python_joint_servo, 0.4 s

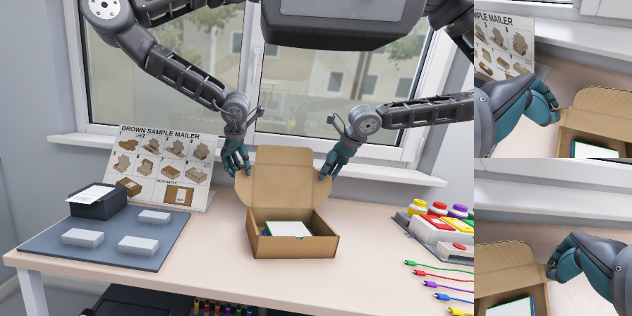R joints -16 53 -74 129 -25 -63 117, 95 -96 1001, -21 43 -88, 88 -30 -36, 7, tips 15 34 125, 21 55 125, 4 57 125, -13 60 122. L joints -43 57 -58 129 137 63 -35, 42 166 1004, -1 -49 -87, -68 -64 36, 10, tips 15 -32 124, 21 -57 125, 4 -58 125, -13 -59 122. Torso joints 668. Base. Camera -611 145 1230, 96 7 -27, 10 -99 9
right.servo_j([-0.282, 0.919, -1.283, 2.255, -0.431, -1.106, 2.045])
right.gripper.move(0.007)
right.move_thumb(0.015, 0.034, 0.125)
right.move_index(0.021, 0.055, 0.125)
right.move_middle(0.004, 0.057, 0.125)
right.move_ring(-0.013, 0.060, 0.122)
left.servo_j([-0.753, 0.990, -1.014, 2.257, 2.390, 1.094, -0.610])
left.gripper.move(0.010)
left.move_thumb(0.015, -0.032, 0.124)
left.move_index(0.021, -0.057, 0.125)
left.move_middle(0.004, -0.058, 0.125)
left.move_ring(-0.013, -0.059, 0.122)
torso.move(0.668)
base.move(0.000, 0.000, 0.000)

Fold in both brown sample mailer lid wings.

right.servo_j([-0.432, 0.785, -1.244, 2.232, -0.601, -1.332, 2.273])
right.gripper.move(0.000)
right.move_thumb(0.015, 0.038, 0.123)
right.move_index(0.021, 0.051, 0.124)
right.move_middle(0.004, 0.055, 0.125)
right.move_ring(-0.012, 0.059, 0.121)
left.servo_j([-0.832, 0.809, -0.990, 2.234, 2.350, 1.310, -0.470])
left.gripper.move(0.000)
left.move_thumb(0.017, -0.048, 0.119)
left.move_index(0.021, -0.051, 0.122)
left.move_middle(0.004, -0.056, 0.123)
left.move_ring(-0.012, -0.057, 0.121)
